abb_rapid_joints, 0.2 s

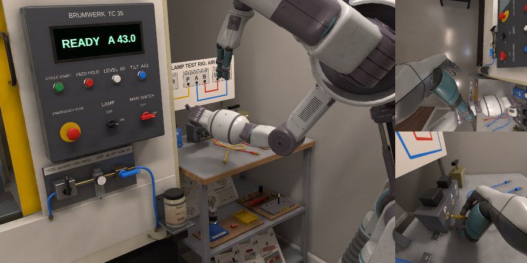R joints 44 13 11 67 -43 -82 123, 774 -620 37, 49 -35 -80, -57 -82 1, 0, tips 25 42 133, 27 69 136, 9 56 78. L joints 142 34 -96 136 -73 74 14, 427 -56 517, 24 -70 -68, -12 -71 69, 119, tips 21 14 152, 30 -130 154, 6 -130 154. Torso joints 539. Base. Camera 25 1103 645, 40 -87 -29, -91 -40 -5
T_ROB_R: MoveAbsJ [43.6,12.6,10.5,67.0,-42.8,-82.1,122.5], vmax, fine, tool0;
T_ROB_R: g_MoveTo 0.5;
T_ROB_R: Set_thumb [25.5,41.8,133.0];
T_ROB_R: Set_index [27.2,69.2,135.5];
T_ROB_R: Set_middle [9.0,56.1,78.5];
T_ROB_L: MoveAbsJ [141.6,34.3,-96.5,135.6,-73.3,74.1,14.0], vmax, fine, tool0;
T_ROB_L: g_MoveTo 119.0;
T_ROB_L: Set_thumb [21.4,13.5,151.9];
T_ROB_L: Set_index [29.9,-129.6,153.6];
T_ROB_L: Set_middle [5.8,-130.1,154.5];
Set_torso [538.8];
Set_base [0.0,0.0,0.0];

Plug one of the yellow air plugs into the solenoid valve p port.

T_ROB_R: MoveAbsJ [43.9,12.7,10.5,66.5,-42.9,-82.0,122.7], vmax, fine, tool0;
T_ROB_R: g_MoveTo 0.0;
T_ROB_R: Set_thumb [27.4,51.0,129.0];
T_ROB_R: Set_index [28.4,61.7,131.6];
T_ROB_R: Set_middle [9.0,56.4,78.3];
T_ROB_L: Set_thumb [21.3,13.5,151.9];
T_ROB_L: Set_index [29.9,-129.5,153.6];
Set_base [0.1,0.1,0.0];
